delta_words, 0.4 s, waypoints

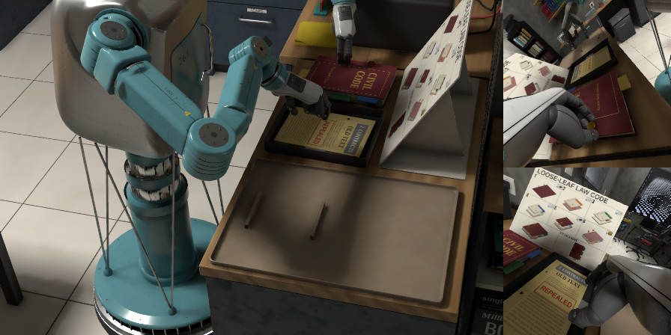R 75 1040 1470, 12 94 31, 93 0 -36, 37, tips 15 11 124, 15 82 126, 6 43 74. L 180 1100 1807, 0 100 -1, -12 1 99, 11, tips 14 -33 124, 23 -61 125, 6 -59 125. Base. Camera 1143, -3 63 78, 100 5 0

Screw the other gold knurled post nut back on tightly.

R right 0 close 1t500500500i500501500m500500500 L near 1 cw 29 close 11t502486495i499505498m500506497 B500500500
